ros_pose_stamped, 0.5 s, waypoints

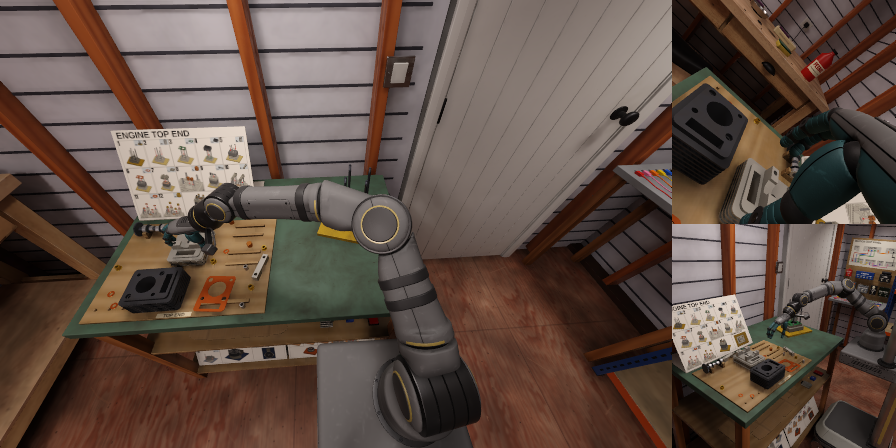R 394 501 162, 7 25 -97, 16 95 26, 69, tips 13 -1 105, 17 80 105, 3 80 105. Base. Camera 17 154 656, 65 -4 -76, -6 -100 0
pose: {position: {x: 0.3939, y: 0.5008, z: 0.1617}, orientation: {x: 0.083, y: 0.988, z: 0.128, w: 0.023}}
gripper: {position: 0.0687}
thumb: {thumb_x: 0.0129, thumb_y: -0.0011, thumb_z: 0.1046}
index: {index_x: 0.0175, index_y: 0.0802, index_z: 0.1053}
middle: {middle_x: 0.0033, middle_y: 0.0802, middle_z: 0.1050}
base: {forward: 0.0000, left: 0.0000, turn_left: 0.000}

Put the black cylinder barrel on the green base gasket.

pose: {position: {x: 0.3655, y: 0.5853, z: 0.1305}, orientation: {x: -0.095, y: 0.983, z: 0.157, w: 0.001}}
gripper: {position: 0.0690}
thumb: {thumb_x: 0.0128, thumb_y: -0.0012, thumb_z: 0.1046}
index: {index_x: 0.0175, index_y: 0.0806, index_z: 0.1053}
middle: {middle_x: 0.0033, middle_y: 0.0804, middle_z: 0.1050}
